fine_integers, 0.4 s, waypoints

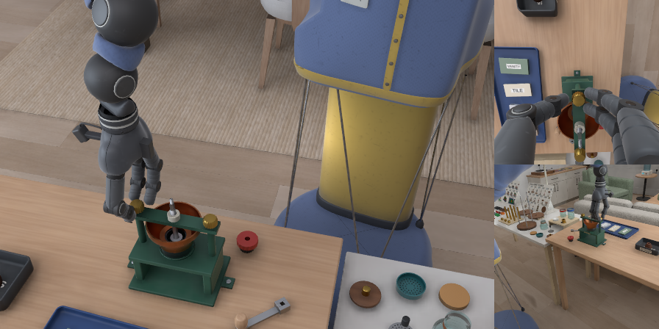R 755 -254 185, -1 0 -100, -100 -8 1, 25, tips 0 -24 177, 15 23 178, -15 23 178. Camera 1332 227 925, -68 -31 -67, -41 91 0
75506,-25446,18529,23085,-21214,-38,2508,0,-2448,17661,1517,2298,17824,-1517,2322,17805

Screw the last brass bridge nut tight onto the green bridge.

75340,-25208,18543,29587,-10482,-87,2528,0,-2397,17656,1517,2221,17822,-1517,2332,17799
